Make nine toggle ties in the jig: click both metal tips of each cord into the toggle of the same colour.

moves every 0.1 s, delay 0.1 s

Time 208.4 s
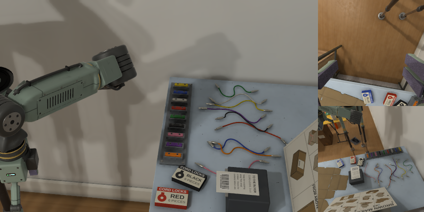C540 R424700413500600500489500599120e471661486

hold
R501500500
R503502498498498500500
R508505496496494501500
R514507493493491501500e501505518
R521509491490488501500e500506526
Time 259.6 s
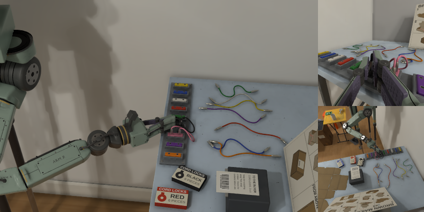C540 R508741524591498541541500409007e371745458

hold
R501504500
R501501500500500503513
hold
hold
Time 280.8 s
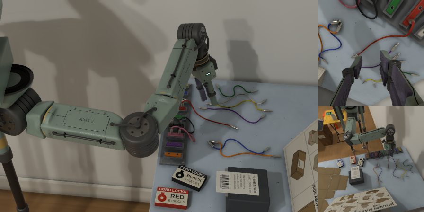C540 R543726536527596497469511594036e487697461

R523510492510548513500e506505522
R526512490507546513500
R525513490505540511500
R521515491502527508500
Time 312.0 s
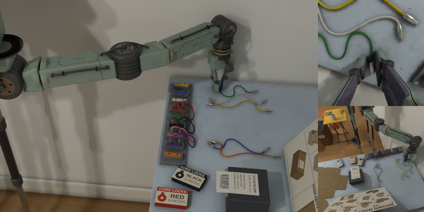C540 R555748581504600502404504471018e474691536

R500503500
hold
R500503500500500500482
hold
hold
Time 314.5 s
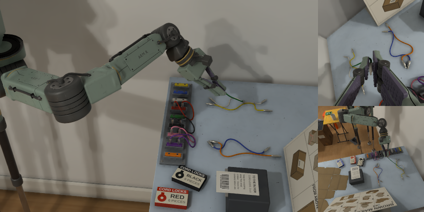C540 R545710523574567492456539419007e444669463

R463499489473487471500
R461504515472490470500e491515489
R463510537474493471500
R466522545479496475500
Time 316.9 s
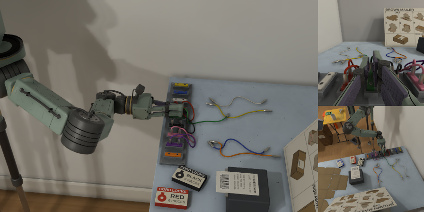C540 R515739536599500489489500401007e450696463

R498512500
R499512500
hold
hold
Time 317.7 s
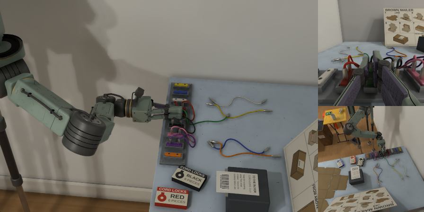C540 R515741536599497489489500401007e451699463

hold
hold
hold
hold
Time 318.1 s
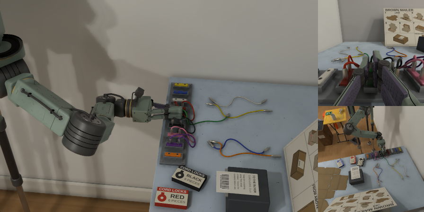C540 R515741536599498489489500401007e451699463

R499504499
R499501499501500503513
R499500499
R499500500
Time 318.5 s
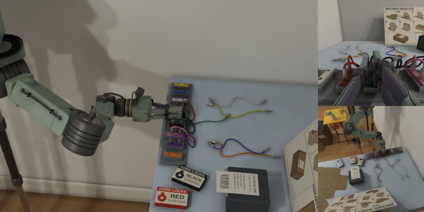C540 R515741536599499489489501401008e450699463

hold
hold
hold
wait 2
R494497500500499502500
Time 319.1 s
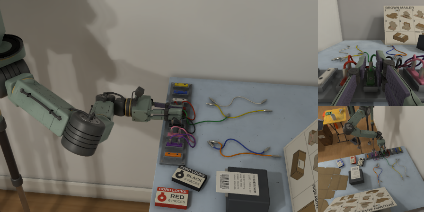C540 R515741536599500489489501401020e450698463

R489492501501499507500
R493481501505501516500
R500473500509502526500e477479480
R508473500518504529500
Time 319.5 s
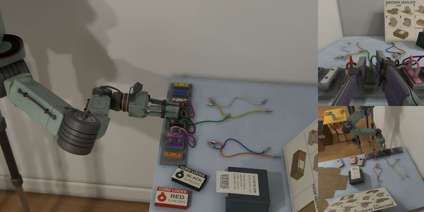C540 R512737536599512489489503401020e447694460

R516480500529510529516
R523487500535517527500e504524502
R527491500536522526500
R528495501534527525500
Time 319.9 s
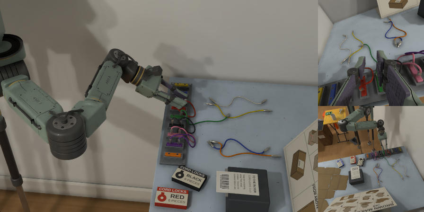C540 R518727536583556490468531410026e442695455

R529497502531530525500
R531499503528533524500
R533500503524536524500e533498541
R533502503519537522500e531492543
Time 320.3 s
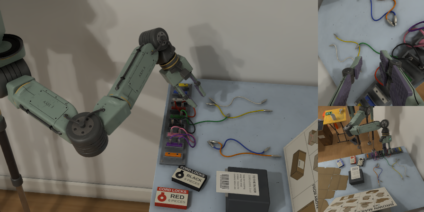C540 R531726537551586495422544455036e454702467

R534504503515538521500e531490549
R533508502511534519500e526489548
R530510502507527515500
R527511501503523512500
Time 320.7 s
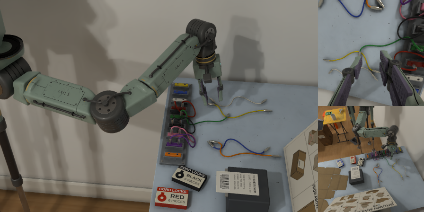C540 R545727538518598499402518512036e467698488

R525512501502520510500
R521512500501514507500
R516511499499506503500
R510507498498502500500
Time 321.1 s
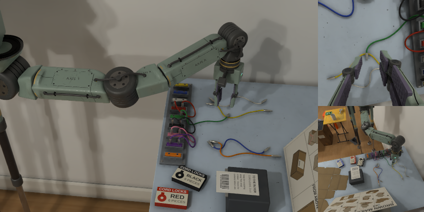C540 R555732540500600502409499541036e473693508

hold
hold
R500500499500500499500
hold
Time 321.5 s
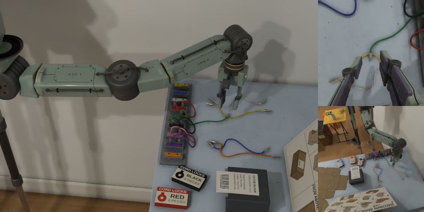C540 R558734539500600500409500542036e474692513

hold
R504505506500500497480
R508510513500501495500
R509513517
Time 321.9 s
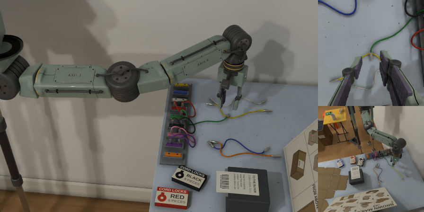C540 R558735540502600501409501542036e474693512

R509513517500500499500
R507513513
R504513509
R502515504
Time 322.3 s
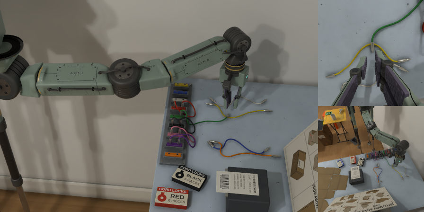C540 R562741547504600500410504543016e475695519

R501518501
R501514499
R500508499
R497502495
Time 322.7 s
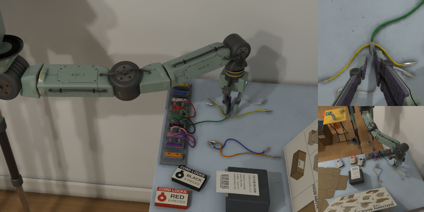C540 R563747548504600500410504543016e475698520

R494501489500500502500
R493501484
R492501483500500502500
R493501484499500503500e497500486
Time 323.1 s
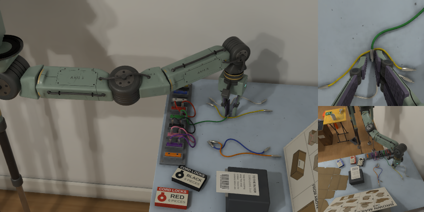C540 R561748544503600500410503543016e474700515

R494501487e497498489
R496501492
hold
hold
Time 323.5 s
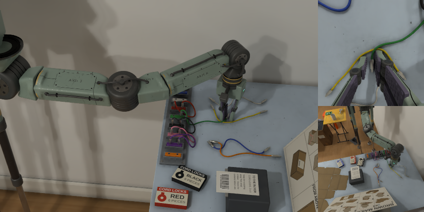C540 R558747539501600500410501543016e473700509

hold
hold
hold
hold
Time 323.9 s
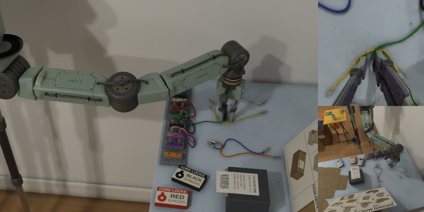C540 R558748539501600499410501543016e473700509

hold
R499501497500502501500
R498502495500503501492
R498502496500502500492
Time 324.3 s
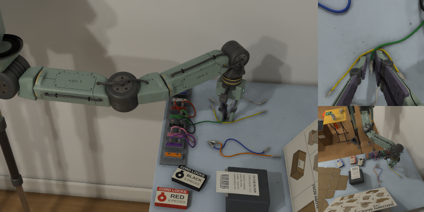C540 R558748538500600499410500544016e473700509

R499502498500501500492
R500501500500501500494
hold
R501501500500500500500
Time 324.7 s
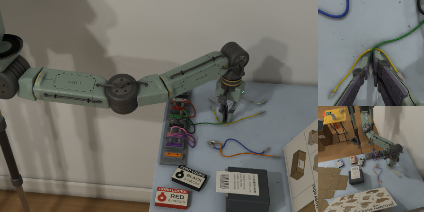C540 R557748537500600500411500546007e473701507

hold
hold
R499494500500499499500
R497487500500497497500
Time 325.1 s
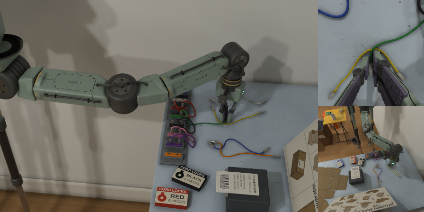C540 R557748537500600500411500546007e473700508

R493480499498489492500
R488478498497482487500
R484479498495476484500
R481481498493469480500e477508448
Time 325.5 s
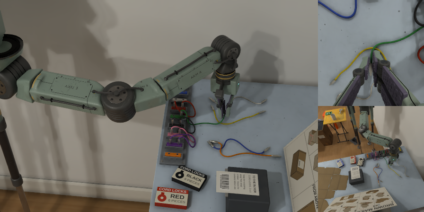C540 R554741537512599498406512532007e470702496

R478483498490463478500e472508447
R475485498487459476500e468508448
R474487499485458475500e462509448
R474489499484459473500e457510450
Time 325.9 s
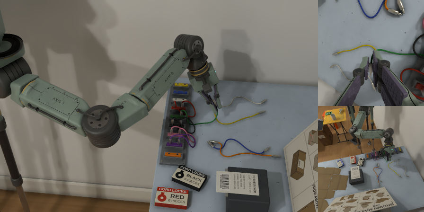C540 R545733536545589499413544478007e458705474

R474490499482460472500
R473491499480462470500
R473492499479464468500
R472493499478467466500
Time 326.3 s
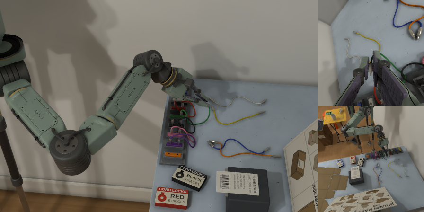C540 R534728535575565514465556425007e439710454

R470493499477470463500
R469496500477477461500
R467501500478482460500
R469511501484490468500
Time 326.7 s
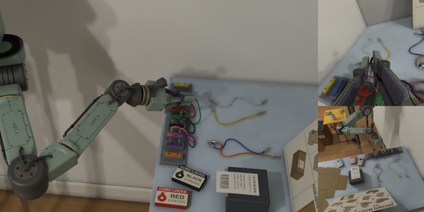C540 R521726534590526534527527408007e412721442

R473522500490496477500
R484522501496499489500
R494519501
R500511500
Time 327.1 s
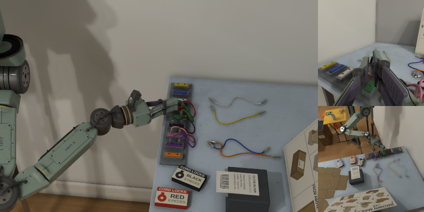C540 R509732535592500540540500408007e389744448

hold
hold
hold
R500505499501499500500
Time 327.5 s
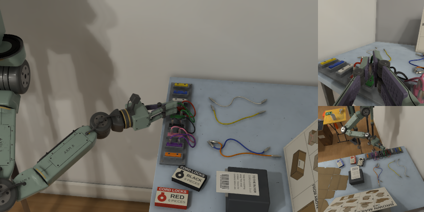C540 R509735535592500540540500408007e388746449

R500509499
R500510499
R500509499e494508505
R500509499e494508506
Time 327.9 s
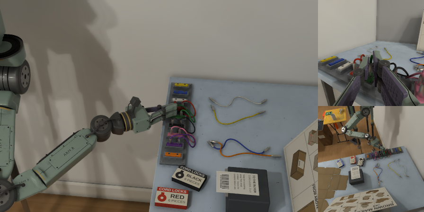C540 R509738535591500541541500409007e386748450

R501511499
R501512499500500501500
R501512499
hold
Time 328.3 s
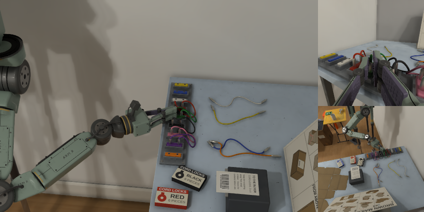C540 R509741535591499541541500409007e384751453

hold
R501505499
R501502499500500502513
R501501499
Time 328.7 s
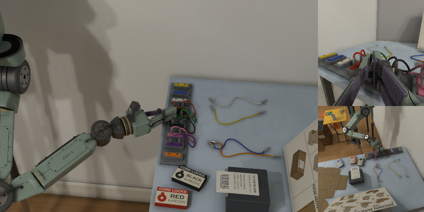C540 R509741535591498541541500409007e383752453

hold
hold
hold
hold
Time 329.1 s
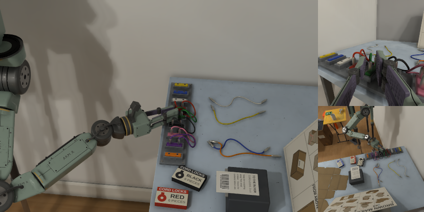C540 R509741534591499541541501409020e384751452

hold
hold
R502493500500501501500
R503487501499501501487
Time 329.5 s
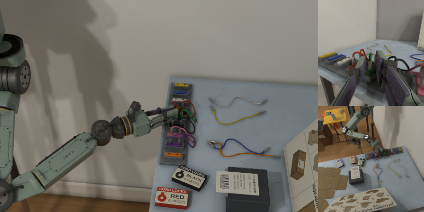C540 R510741534591500541541501409020e384750452

R502490501
R501497500
hold
hold
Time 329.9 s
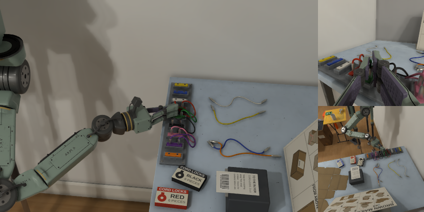C540 R510738535591501541541500409004e387747450

hold
hold
R500502500
R500503500
R500506500
